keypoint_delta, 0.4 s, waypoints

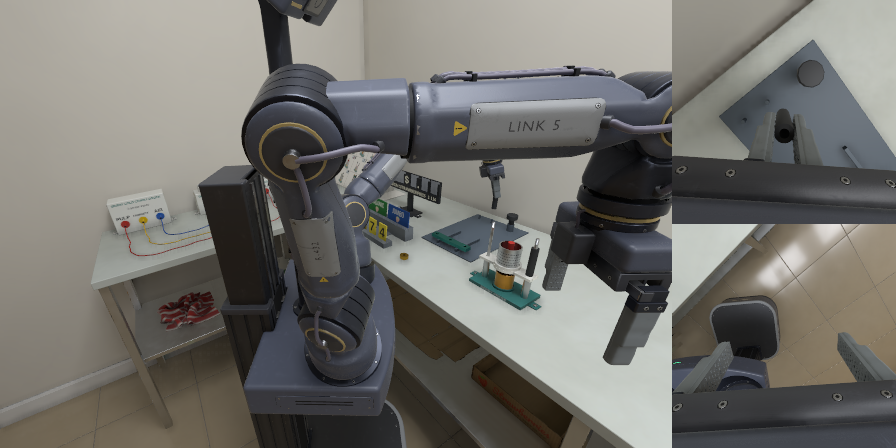R 273 274 291, 0 100 0, -6 0 -100, 110. L 573 445 1111, 24 97 -5, -20 0 -98, 17. Base. Camera 588, -3 43 90, 100 6 0

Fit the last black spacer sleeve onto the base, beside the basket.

R499500499501500501501500501 L441443385493501497502501484 B500500500
